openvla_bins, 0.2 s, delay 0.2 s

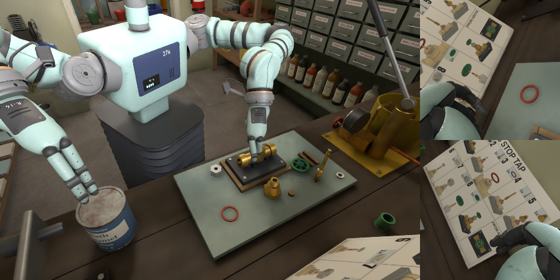R -196 47 315, 2 75 66, 77 41 -49, 81, tips 13 -10 103, 18 89 104, 3 90 105. L 103 29 556, 2 75 66, 3 -66 75, 36, tips 13 -6 95, 13 -73 96, 5 -36 62. Base. Camera 533, -2 -75 -66

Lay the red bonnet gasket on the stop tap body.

128 128 128 128 128 128 255 128 128 128 128 128 128 128 128 128 116 162 127 129 130 129 102 128 128 128 128 130 127 128 128 127 128 128 128
